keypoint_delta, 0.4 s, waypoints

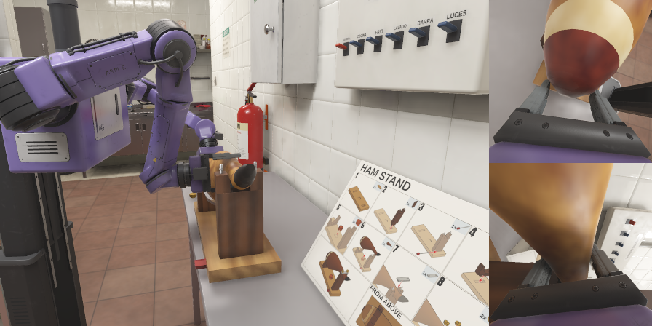R -22 237 826, 100 -4 9, -6 -96 26, 70. L -111 355 1134, 21 80 -57, -92 -3 -39, 75. Base. Camera 469, 0 25 97, 100 1 0

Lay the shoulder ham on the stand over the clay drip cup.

R496514504499492508501510503 L499510494505493494499490485 B499500500
